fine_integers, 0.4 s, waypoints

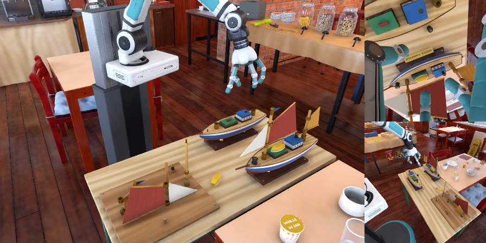R 626 163 277, 30 9 -95, 95 5 31, 71, tips 0 -51 147, 110 -36 132, 24 33 147, -23 32 147, -109 -35 133. Base. Camera 1147 -763 713, -60 61 -51, 72 70 -2
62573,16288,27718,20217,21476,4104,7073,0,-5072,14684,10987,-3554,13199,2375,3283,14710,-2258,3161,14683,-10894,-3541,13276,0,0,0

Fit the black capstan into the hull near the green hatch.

66197,18958,23239,21277,20697,4401,4366,0,-3297,14687,11255,-3708,12953,1562,2199,14725,-1547,2076,14698,-11243,-3646,12924,1,1,0
